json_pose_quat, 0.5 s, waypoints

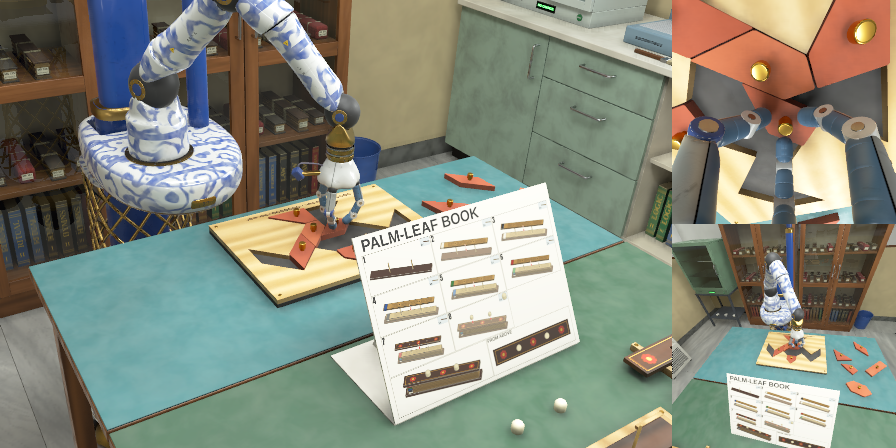R 432 266 41, 1 -1 -100, -64 77 -2, 29, tips 0 -22 146, 20 12 146, -18 11 146. Base. Camera 1629 -527 849, -72 48 -50, 53 85 4
{"arm": {"position": [0.432, 0.266, 0.041], "rotation": [0.003, -0.338, 0.941, -0.009], "gripper": 0.029, "thumb": [0.000, -0.022, 0.146], "index": [0.020, 0.012, 0.146], "middle": [-0.018, 0.011, 0.146]}, "base": [0.000, 0.000, 0.000]}

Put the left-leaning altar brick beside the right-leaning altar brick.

{"arm": {"position": [0.432, 0.266, 0.059], "gripper": 0.033, "thumb": [0.000, -0.024, 0.146], "index": [0.021, 0.012, 0.146], "middle": [-0.021, 0.012, 0.146]}}
